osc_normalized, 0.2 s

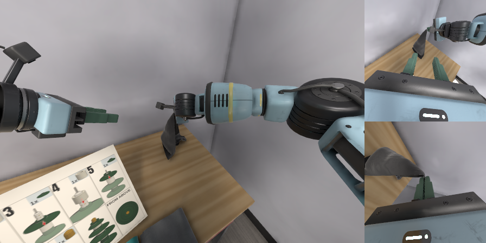R 708 -39 1055, 82 7 -57, 57 6 82, 2. L 466 154 1196, 68 -49 -54, -58 -81 0, 40. Base. Head -6 34. Camera 191 -9 1354, 82 -8 -57, -10 -100 0

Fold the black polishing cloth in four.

[-0.062, -0.008, 0.120, -0.021, 0.065, 0.089, 0.99, 0.000, 0.000, 0.000, 0.000, 0.000, 0.000, 0.28, 0.000, 0.000, 0.000, 0.000, 0.000]
